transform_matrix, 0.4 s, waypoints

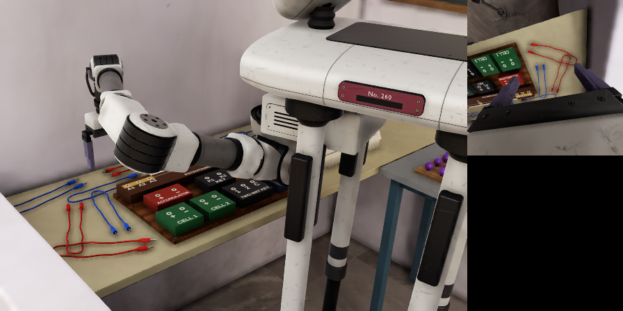R 637 97 1089, 1 -2 -100, 35 94 -2, 110. Base. Camera -231 1022 1676, 45 -79 -42, -86 -51 3
matrix: -0.936 0.352 0.009 0.637 0.352 0.936 -0.023 0.097 -0.017 -0.018 -1.000 1.089; gripper: 0.110
base: 0.000 0.000 0.000

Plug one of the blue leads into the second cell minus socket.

matrix: -0.936 0.353 0.004 0.641 0.352 0.936 -0.019 0.094 -0.010 -0.016 -1.000 1.086
base: 0.068 -0.041 -0.118
